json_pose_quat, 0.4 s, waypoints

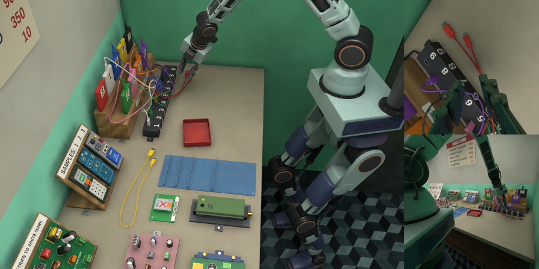R 509 -332 99, 24 -31 -92, -68 62 -39, 28. Base. Camera 676 949 1044, -13 -69 -71, -98 18 0
{"arm": {"position": [0.509, -0.332, 0.099], "rotation": [0.048, -0.387, 0.900, -0.196], "gripper": 0.028}, "base": [0.000, 0.000, 0.000]}

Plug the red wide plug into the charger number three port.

{"arm": {"position": [0.494, -0.416, 0.085], "rotation": [-0.176, -0.564, 0.773, -0.231], "gripper": 0.031}}
